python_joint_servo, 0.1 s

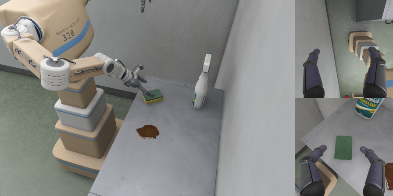R joints 90 33 -106 103 -32 -25 -159, 519 -102 984, 56 43 -71, 61 -79 0, 90, tips 0 -55 146, 0 52 147. L joints 149 -16 127 100 64 52 -78, 366 367 1199, 0 0 -100, 0 -100 0, 126, tips 0 75 146, 0 -74 147. Torso joints 560. Camera 753 -888 1734, -21 68 -71, 96 29 0
right.servo_j([1.570, 0.581, -1.856, 1.798, -0.566, -0.438, -2.782])
right.gripper.move(0.090)
right.move_thumb(0.000, -0.055, 0.146)
right.move_index(0.000, 0.052, 0.147)
left.servo_j([2.605, -0.277, 2.210, 1.746, 1.125, 0.906, -1.353])
left.gripper.move(0.126)
left.move_thumb(0.000, 0.075, 0.146)
left.move_index(0.000, -0.074, 0.147)
torso.move(0.560)

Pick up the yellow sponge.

right.servo_j([1.499, 0.533, -1.876, 1.706, -0.484, -0.449, -2.845])
right.gripper.move(0.076)
right.move_thumb(0.000, -0.053, 0.147)
right.move_index(0.000, 0.045, 0.147)
left.servo_j([2.605, -0.277, 2.208, 1.748, 1.125, 0.905, -1.355])
